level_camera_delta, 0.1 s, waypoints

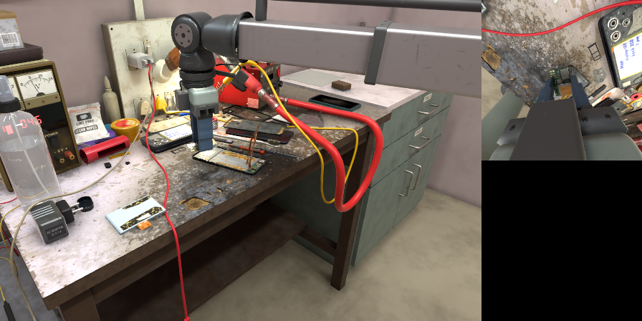R -85 305 650, 0 100 0, -40 0 91, 36. Camera 357, 0 48 88, 100 1 0

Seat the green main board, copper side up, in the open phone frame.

R503500523500451500494
